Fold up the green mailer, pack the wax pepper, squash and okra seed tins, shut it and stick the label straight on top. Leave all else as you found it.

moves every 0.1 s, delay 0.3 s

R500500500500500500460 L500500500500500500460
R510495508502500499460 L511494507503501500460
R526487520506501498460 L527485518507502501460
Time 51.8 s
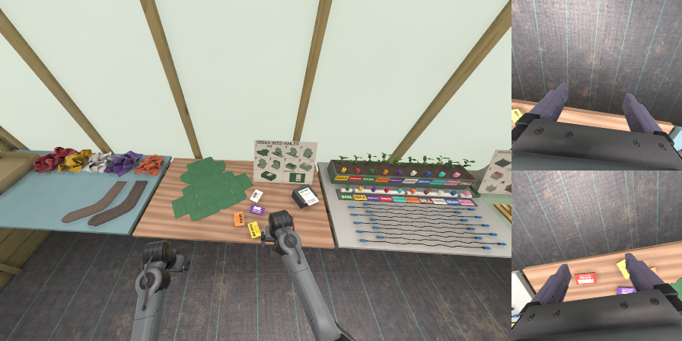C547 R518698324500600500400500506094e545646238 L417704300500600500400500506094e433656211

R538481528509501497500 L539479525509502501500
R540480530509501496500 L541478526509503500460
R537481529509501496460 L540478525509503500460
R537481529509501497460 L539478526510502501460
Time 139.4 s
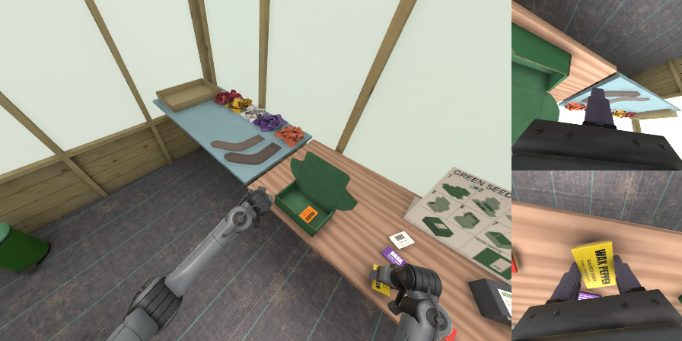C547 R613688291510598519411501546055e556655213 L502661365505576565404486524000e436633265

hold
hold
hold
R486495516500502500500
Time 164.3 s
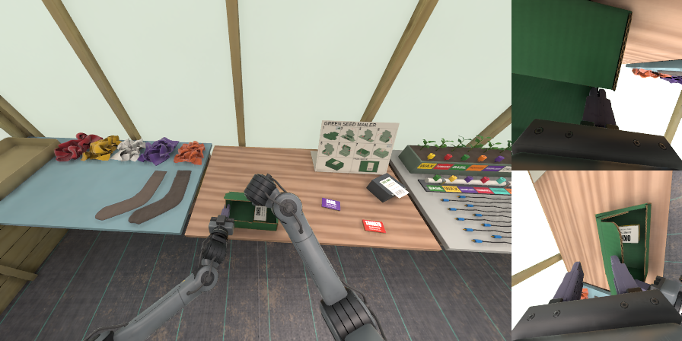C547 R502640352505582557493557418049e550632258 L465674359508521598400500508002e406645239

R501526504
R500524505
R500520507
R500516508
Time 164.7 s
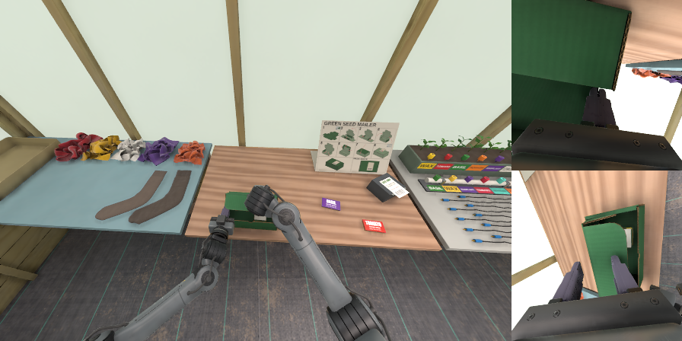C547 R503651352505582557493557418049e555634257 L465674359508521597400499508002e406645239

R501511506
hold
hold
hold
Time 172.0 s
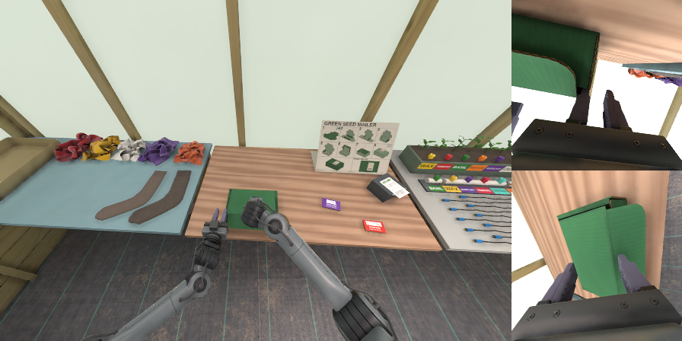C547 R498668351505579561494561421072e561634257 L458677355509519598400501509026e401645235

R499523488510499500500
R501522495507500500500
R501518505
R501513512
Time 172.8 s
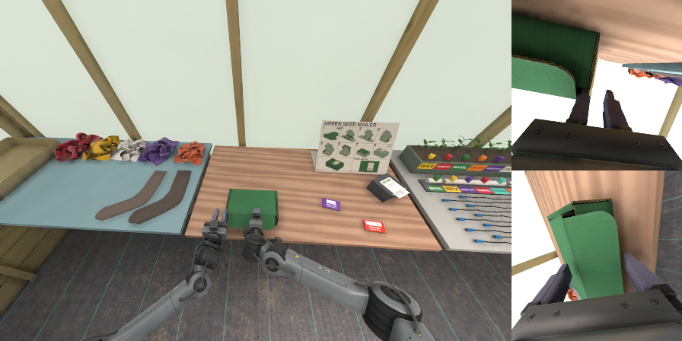C547 R498681347504565576496576435092e573627261 L458677355509519598400501508026e401645235

R500480502494500500500
R500479503493500500500
R500480503493501501500
R500480504493501501500
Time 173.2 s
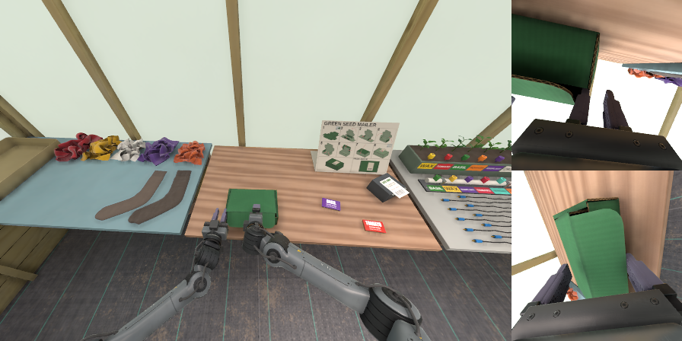C547 R498675348504569572497572431092e571630259 L458677356508518598400501508026e401645235

R500480505493500500500
R500480506494500500500
R501480507494500501500
R501482506494500501500
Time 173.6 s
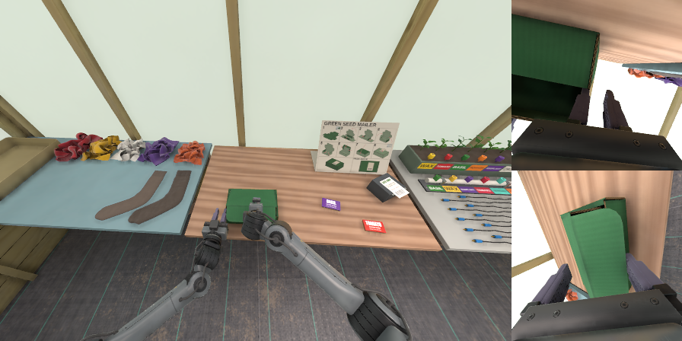C547 R498666350503577564496564423092e564633257 L458677356508519598400501508026e401645235

R500490503
hold
hold
hold
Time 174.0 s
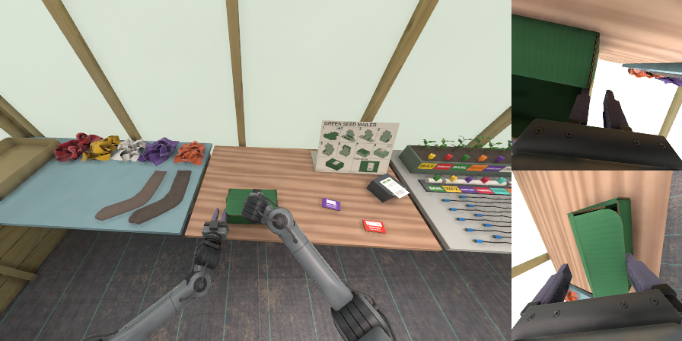C547 R498658352503582557496558418092e556633257 L458677356508519598400501508026e401645235

R498492492500499500466 L499509497
R495485487500498500500 L499510497
R492489491
R491498499
R493502505
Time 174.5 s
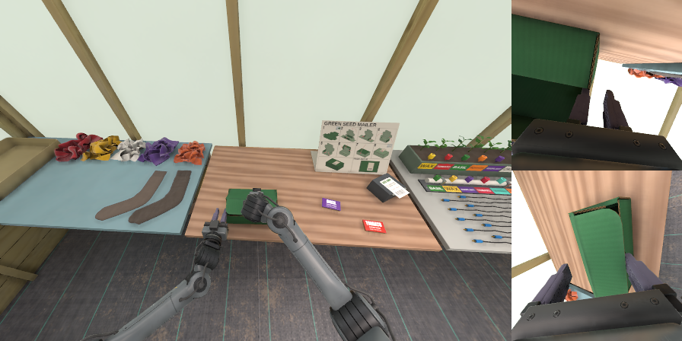C547 R497655350502582558497558418092e554635256 L458677356509518598400501508026e401645235

R496503508
R498506506
R499511503
R501513503
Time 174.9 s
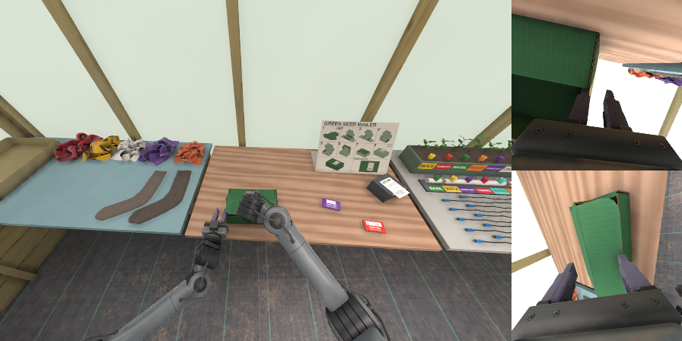C547 R494654351502582558497558418058e553632258 L458677356509518598400502509026e401645235

R501513505
R501514507
R501514508
R501514508
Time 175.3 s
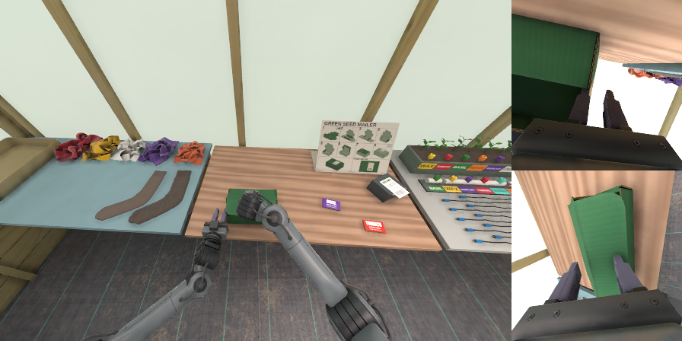C547 R494659354502582558497558418058e554631259 L458677356509518598400502509026e401645235

R501514509
R501514508500500499500
R501513507
R500508504
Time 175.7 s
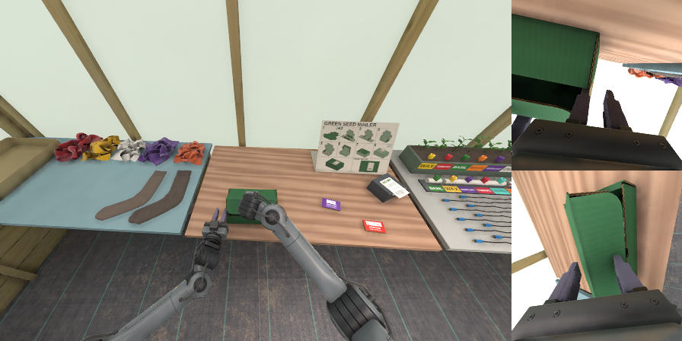C547 R494665358501582557497557418058e554629261 L458677356509518598400502509026e401645235

hold
hold
hold
hold
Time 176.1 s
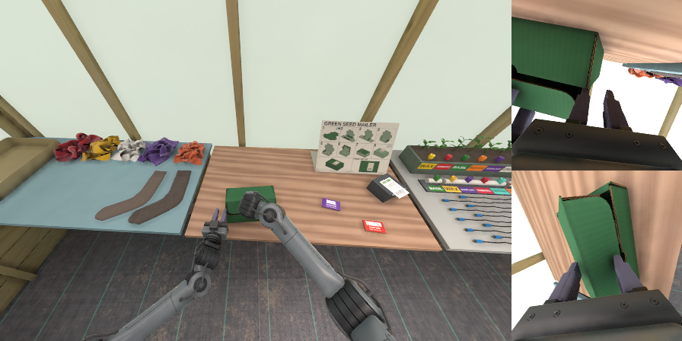C547 R494668360502582557497557418058e553628263 L458677356508518598400501508026e401645235

R499502499501495501492
R499503499502491501489
R499503499503491500500
R499502500506491500490
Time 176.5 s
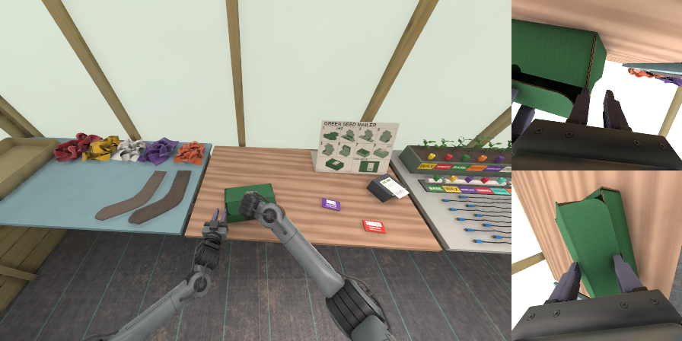C547 R494668360502582558498558418058e554628262 L458677356508518598400501508026e401645235

R500502502509494501500
R501502502511497501500
R500501502513499502500
R500501502515500502500
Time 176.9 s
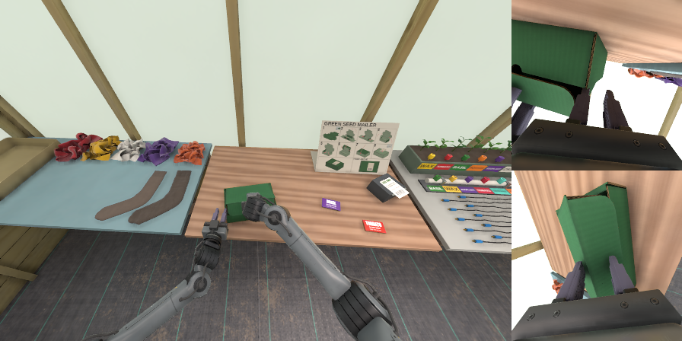C547 R493669361492577563509563423043e561629261 L458677356509518598400501508026e401645235

R500502502515500502500
R500502501512500502500
R500501500507500501500
hold
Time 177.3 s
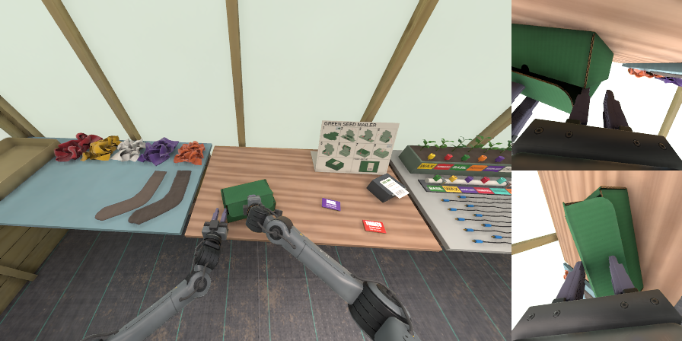C547 R493669362490563577508578438043e570627262 L458677356508518598400501508026e401645235

hold
R500491495498496499540
R500483489496491499540
R499486484495489499540
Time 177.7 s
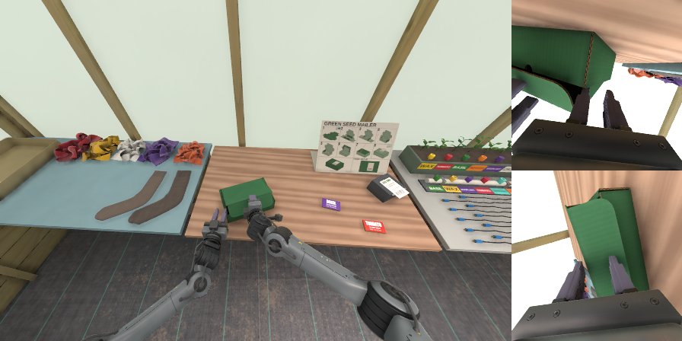C547 R493669362489555582507583445043e571626262 L458677356508518598400501508026e401645235

R498495481494489498540
R496505487493491498540
R494514496492495498534
R492517504494498499500
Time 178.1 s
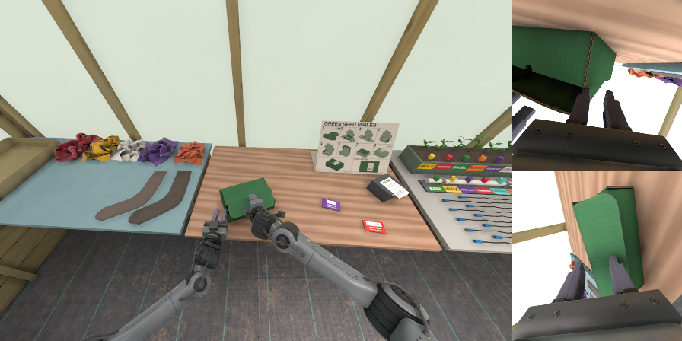C547 R493664357478561576518579441058e576628260 L458677356508518598400501508026e401645235

R492513510497499499500
R496503510497500498500
R497494507496500498500
R498488505494500498500
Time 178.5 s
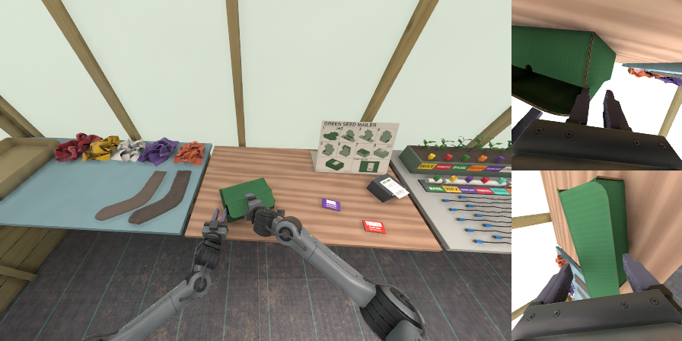C547 R490669358476568569522574436092e571628261 L458677356508518598400501508026e401645235

R499486504493500498500
R498485504493500498500
R498485505493500497500
R497484506493500497500
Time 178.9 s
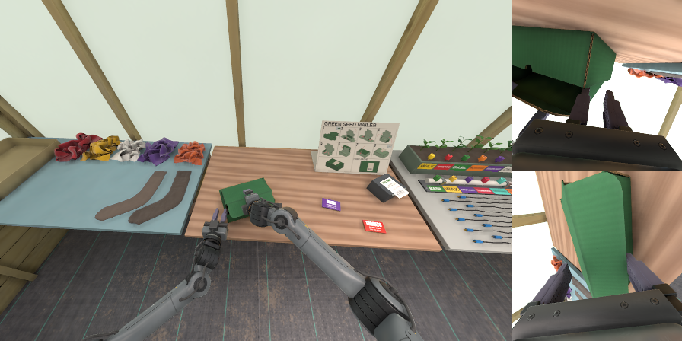C547 R489665362478574563525567430092e564625265 L458677356508518598400501508026e401645235

R497484505493500498500
R501485495 L499504497
R504487486499500500466 L498498499
R502492487 L496495505498501500500
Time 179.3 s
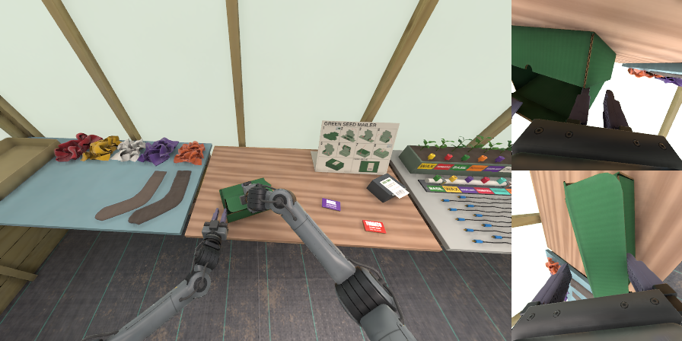C547 R488659364481581556527559424092e555619270 L458677356508518598400501508026e401645235

R496494495 L494494514499503498500
R493497504 L490495522499504497500
R494501508 L490498523499505496500
R497502505 L490500522499505496500e493489513
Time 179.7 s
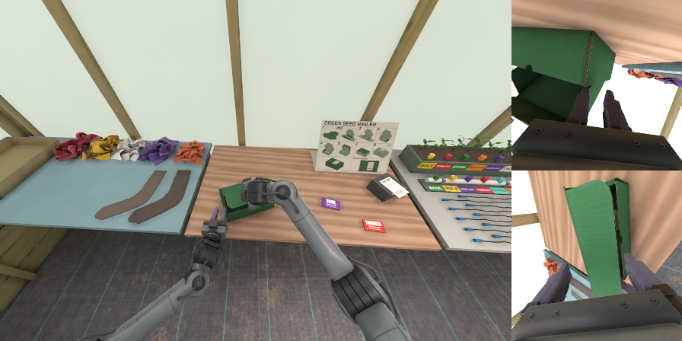C547 R488653360481582554527558423072e555620269 L457675358511521597401502510026e399643237

L491500520499505496500
L495500513
L498501503500501499500
hold
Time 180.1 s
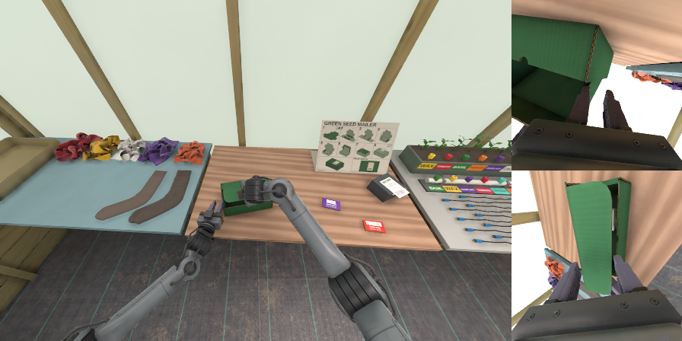C547 R486654362481582554527557423058e553618270 L453675367518521596402507517026e396639242

L500500499
hold
hold
R500500501 L501500500
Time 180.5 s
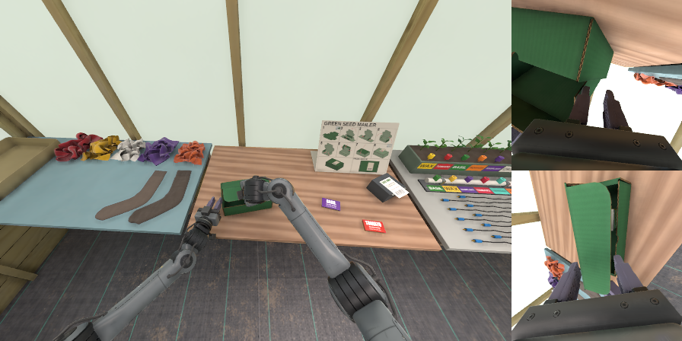C547 R486654362481582554527558423058e553618270 L452675369520521596402509519026e396639243

R500499501 L501500500
L501500501
hold
hold
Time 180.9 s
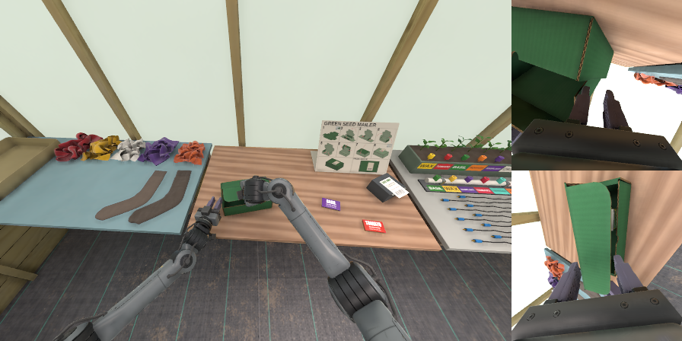C547 R486653362481582554527558423058e553618270 L452675369520521596402509519026e396639243

hold
R498500503500503500500 L495499500500507500500
R496499506500505499500 L491499502500514500500
R493499507500505500500 L489499510500516500500
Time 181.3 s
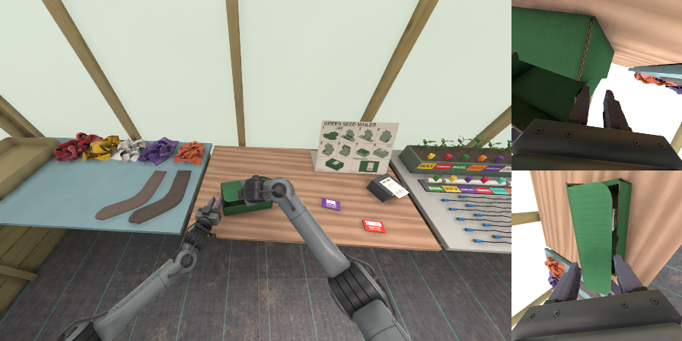C547 R486653363481582554527558423058e553618270 L452675369522521595402509520026e397639243

R494498507500505500500 L494499516501516500500
R498499507500505500500 L499500519501516500500
R496499506500505500500 L501501518501515501500
R495499506500505500500 L502500515501512501500
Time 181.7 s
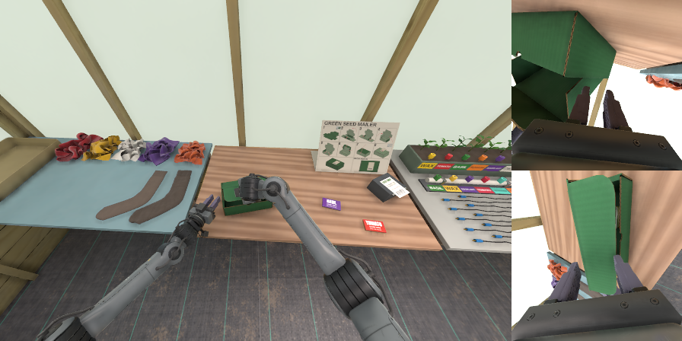C547 R484653365485582555521557421058e550616272 L449674373541520589409509540026e391633247

R495498506500504500500 L504501512501508500500
R498499503500503500500 L504501507
L503501501500501500500
L500501499
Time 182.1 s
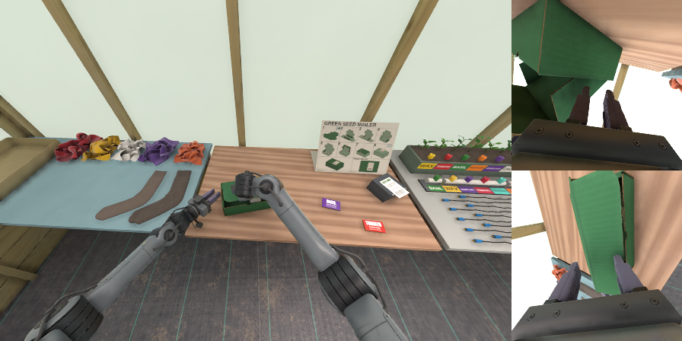C547 R482652368489582556516557419058e546613273 L450674380556518580418507556026e395629256

hold
hold
hold
hold
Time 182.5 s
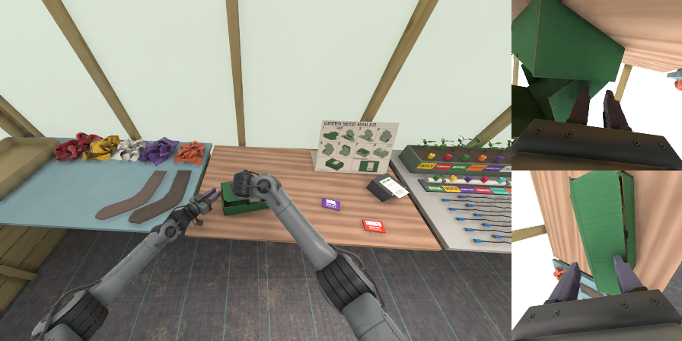C547 R482652368490582556514557419058e545612273 L450675381557518580418507557026e395628257

L500501499
hold
hold
hold
L502503502
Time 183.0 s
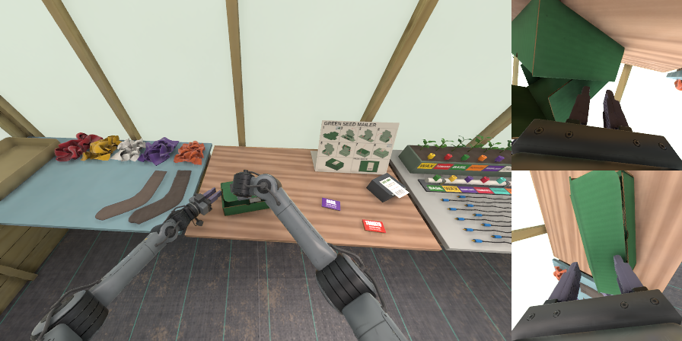C547 R482652368490582556514557419058e545612273 L450675381557518580418507557026e395628257

L504506503
L504506502
L502506500
L499506499
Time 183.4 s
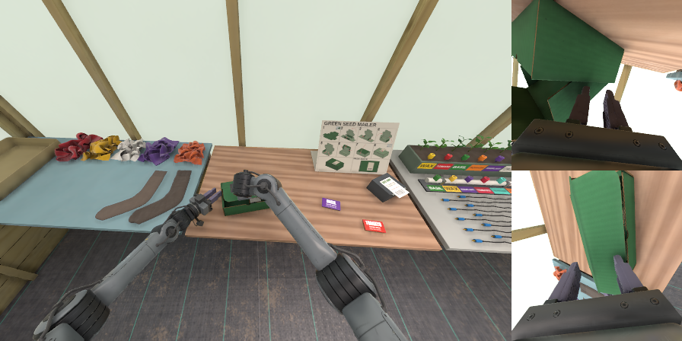C547 R482652368490582556514557419058e545612273 L452677381557518580418507557026e397629258

L499509497
L500512495
L500514494
L500515494
